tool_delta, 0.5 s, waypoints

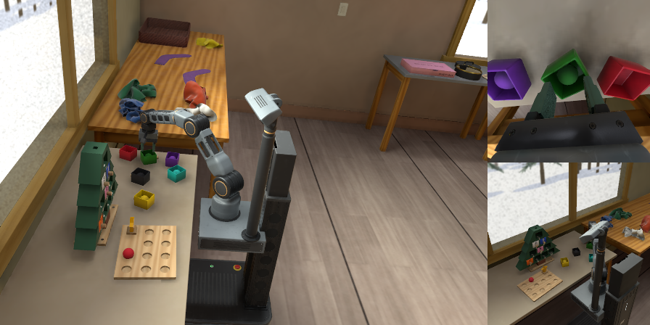R -366 1178 2016, 0 100 -3, -99 0 -10, 48. Base. Camera 1261, 7 51 86, 99 -13 0

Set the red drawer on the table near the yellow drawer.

R495525493496505570528 B500500500
